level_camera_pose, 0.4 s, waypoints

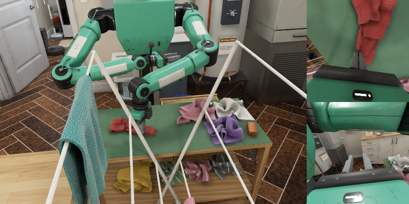R 105 482 1237, 95 0 31, 31 1 -95, 30. L -73 663 844, -1 100 0, 39 0 92, 3. Base. Camera 1531, -2 53 85, 100 4 0
R526621559595500531531501405030 L482666461499600500539500592003 B500500500

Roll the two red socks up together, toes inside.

L483666462500600500539500592002
